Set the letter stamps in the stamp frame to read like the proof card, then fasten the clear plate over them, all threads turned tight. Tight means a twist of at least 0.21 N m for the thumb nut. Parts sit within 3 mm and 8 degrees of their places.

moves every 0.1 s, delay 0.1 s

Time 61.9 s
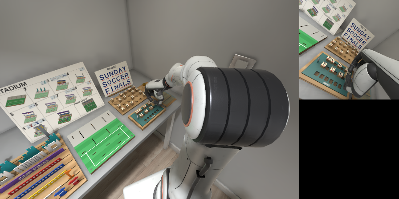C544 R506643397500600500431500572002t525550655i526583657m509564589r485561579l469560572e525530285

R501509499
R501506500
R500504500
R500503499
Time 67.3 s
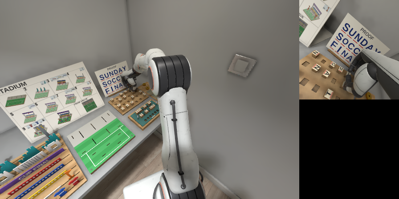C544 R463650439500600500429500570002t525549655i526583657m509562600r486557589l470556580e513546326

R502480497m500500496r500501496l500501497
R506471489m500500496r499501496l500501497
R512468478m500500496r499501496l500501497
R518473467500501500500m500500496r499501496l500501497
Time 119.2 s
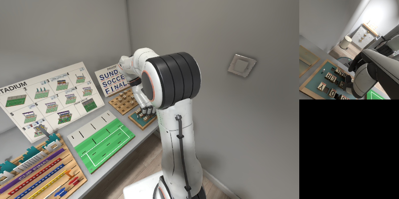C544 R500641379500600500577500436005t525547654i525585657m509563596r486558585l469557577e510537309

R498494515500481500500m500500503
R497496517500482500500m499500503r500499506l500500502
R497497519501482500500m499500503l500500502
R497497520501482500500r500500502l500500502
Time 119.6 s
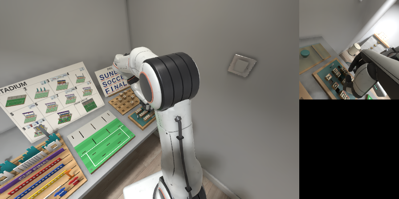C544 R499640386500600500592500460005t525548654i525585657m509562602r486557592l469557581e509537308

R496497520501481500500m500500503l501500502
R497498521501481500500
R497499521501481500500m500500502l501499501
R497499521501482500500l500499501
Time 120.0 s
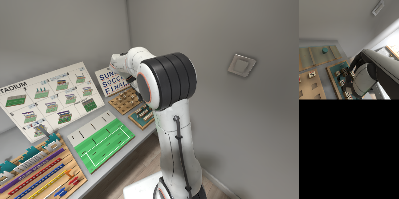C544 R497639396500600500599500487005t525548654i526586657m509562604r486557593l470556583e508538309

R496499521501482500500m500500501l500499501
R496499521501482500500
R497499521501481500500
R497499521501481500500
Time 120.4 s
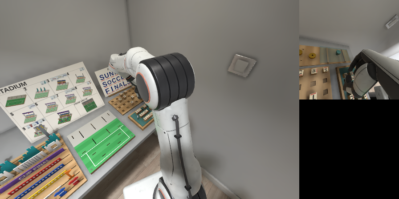C544 R495639405501600499599499515005t525548654i526586657m509562605r486557593l469555584e508538309

R497499521501481501500
R497500521501482501500
R497500520502482501500
R497501519502482501500
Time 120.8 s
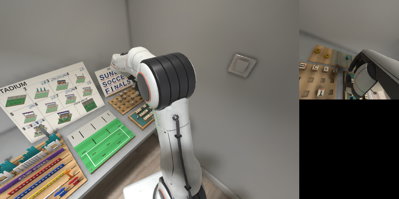C544 R494639413501600499592500539005t525548654i526586657m509562605r486557593l469555584e508538310

R498502517501481501500
R498504515501481500500
R498505512501483501500
R499506508502487501500
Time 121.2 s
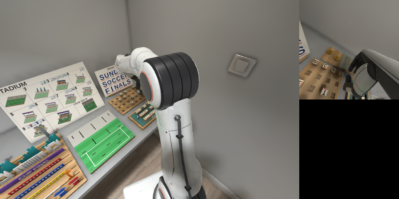C544 R492642421501600499576500565005t525548654i526586657m509562605r486557593l469555584e510537309

R501505503502491501500
R501503500501495501500
hold
hold
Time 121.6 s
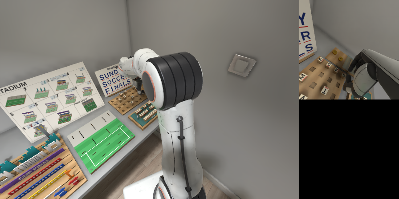C544 R492643423500600500569500572005t525548654i526586657m509562605r486557593l469555584e511537308

hold
R499505502
R497511504
R497514503
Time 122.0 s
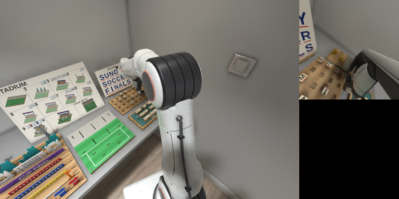C544 R492646424500600500570500572005t525548654i526586657m509562605r486557593l469555584e510538310

R499512502
R500508500
R501505499
hold
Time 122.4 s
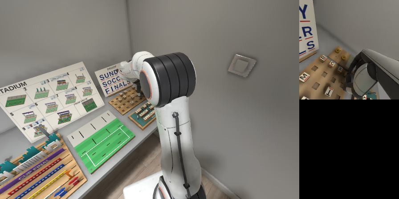C544 R491650424500600500570500572005t525548654i526586657m509562605r486557593l469555584e509539312

hold
hold
Rt500505500i500495500
hold
Ri501495500
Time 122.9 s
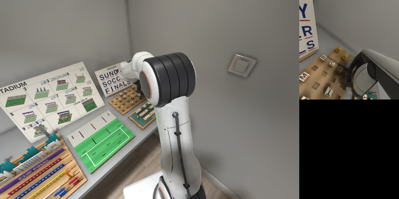C544 R491650424500600500570500572001t524550655i525583657m509562605r486557593l469555584e509539312

Rt500500499i500498499
Rt500502498i500496497m500500498r500500498l501500498
Rt501505497i501494497m500500495r500500496l501501496
R500498499t501506497i501495497r500500496
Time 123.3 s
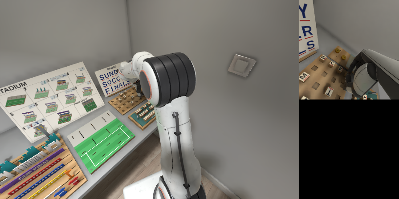C544 R491650424500600500570500572002t524549655i526582657m509562603r486557591l470556582e509539312

R500497499t501507497i501494497m500500495r500500496l501501496
R501491499500501500500m500500496r500500496l501501497
R501483499500502500500m500500496r499500496l501501497
R502476497500506500500m500500496r499501496l500501497
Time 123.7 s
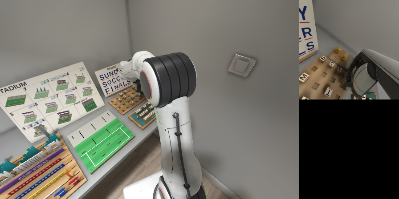C544 R491646424500600501571500571002t525549655i526582657m509562597r486557586l470557578e510538311

R504475494500513500500m500500496r500501496l500501497
R506477490500517500500m500500496r500501496l500501497
R507482487500518500500m500501496r500501497l500501497
R509486485500519500500
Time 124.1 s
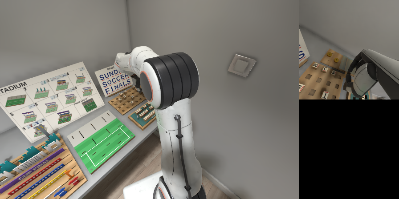C544 R493638421500600501583500556002t525549655i526582657m509562592r486558582l470558574e510538309

R510490484499519500500m500502498r499502498
R511493483499519499500
R511496483499518499500
R510497482499518500500r500502499
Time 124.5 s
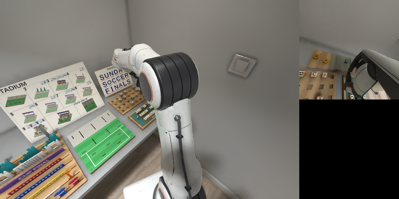C544 R497634414500600501596500528003t525549655i526582657m509564589r486560580l469559573e509537309

R511498481499519500500
R512499482499519500500
R512500482499519500500
R512500481499519500500
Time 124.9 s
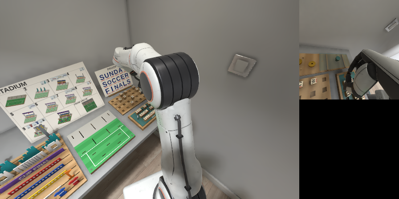C544 R502633406499600502600501500003t525549655i526582657m509564589r486561579l469559572e510538310

R511500481499519499500
R511500482499518499500
R511501482499519500500
R512502482499519500500
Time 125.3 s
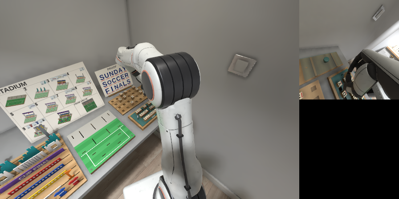C544 R506633399500600502597500476003t525549655i526582657m509564589r486561579l469559572e510538310

R511503482499519500500
R510503483499519500500
R510504484499518500500
R509506485499518500500
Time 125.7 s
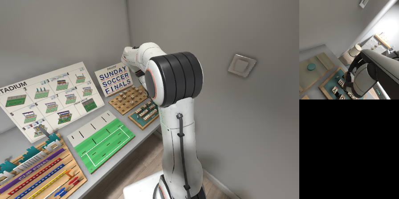C544 R510635391500600501585501447003t525549655i526582657m509564589r486561579l469559572e513538311

R509508487499518500500
R506510490499516500500
R503510495499511500500
R502508497500506500500
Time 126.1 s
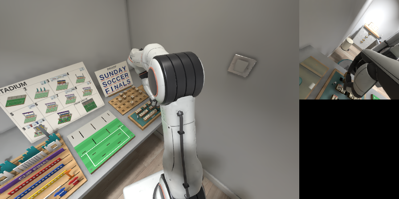C544 R513639387500600500570500429003t525549655i526582657m509564589r486561579l469559572e514539314

hold
R501500499
hold
hold
R498503502
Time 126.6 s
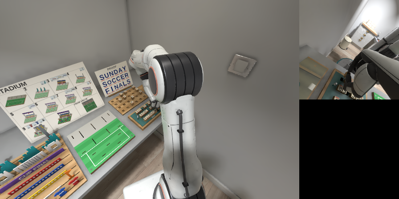C544 R513640387500600501569500428003t525549655i526582657m509564589r486561579l469559572e514539314

R495507505499500500500
R496510504
R499511501
R500508500
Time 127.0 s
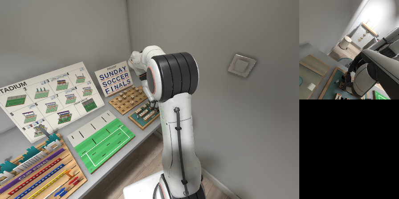C544 R512644389500600499569499428003t525549655i526582657m509564589r486561579l469559572e512541318

R500505499
R501504499t501508497i501495498
R501503499
hold
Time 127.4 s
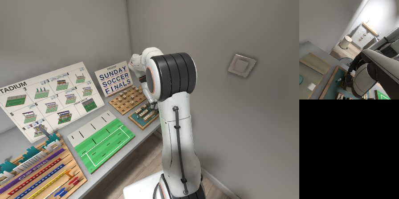C544 R512647389500600500569500428003t525550655i526583657m509564589r486561579l469559572e512541318

R500500499
hold
hold
R501502499
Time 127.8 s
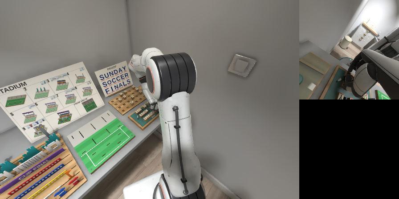C544 R511647389500600500569500428002t525550655i526583657m509564589r486561579l469559572e512541318

R501505499
R500505499
R500503499t501505498i501495498
Rt500502499i500498499
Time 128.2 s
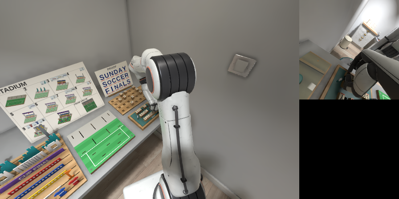C544 R511649388500600500569500428002t525550655i526583657m509564589r486561579l469559572e512542319

Rt500499500i500501500
Rt500498500i500502500
Rt500497500i500503500
hold
